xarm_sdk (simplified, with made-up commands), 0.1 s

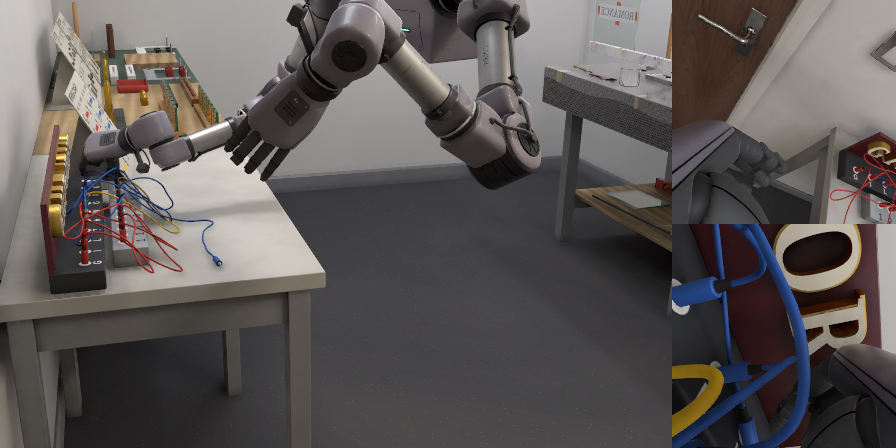R 447 -637 77, -7 -68 -73, 91 -35 24, 14, tips 15 26 124, 22 67 126, 5 43 74, -11 40 66, -27 38 60. L 498 250 369, -33 -83 -46, -84 3 55, 96, tips 15 12 123, 26 -105 124, 5 -106 125, -16 -106 122, -40 -102 103. Base. Camera 1106 1292 648, -54 -77 -34, -82 58 0
right.set_servo_cartesian([446.9, -637.3, 77.2, 162.0, 39.6, 57.1])
right.set_gripper_position(125)
right.move_thumb(14.9, 26.1, 124.2)
right.move_index(22.3, 67.1, 125.8)
right.move_middle(5.0, 43.2, 74.2)
right.move_ring(-11.3, 40.1, 65.8)
right.move_little(-27.1, 37.8, 59.6)
left.set_servo_cartesian([497.6, 250.0, 368.6, 129.9, -44.3, -51.8])
left.set_gripper_position(850)
left.move_thumb(15.1, 12.0, 123.1)
left.move_index(25.9, -105.4, 124.4)
left.move_middle(5.0, -106.2, 125.3)
left.move_ring(-16.1, -106.3, 121.7)
left.move_little(-39.7, -102.1, 103.2)
base.move(0.0, 0.0, 0.0)

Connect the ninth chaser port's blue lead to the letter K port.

right.set_servo_cartesian([449.7, -641.2, 72.8, 164.6, 35.7, 62.1])
right.set_gripper_position(137)
right.move_thumb(14.9, 25.5, 124.2)
right.move_index(22.8, 67.8, 125.6)
right.move_middle(5.0, 43.7, 73.7)
right.move_ring(-11.3, 40.1, 65.6)
right.move_little(-27.1, 37.7, 59.7)
left.set_servo_cartesian([497.6, 250.0, 368.4, 129.9, -44.3, -51.8])
base.move(-0.1, -0.1, 0.0)
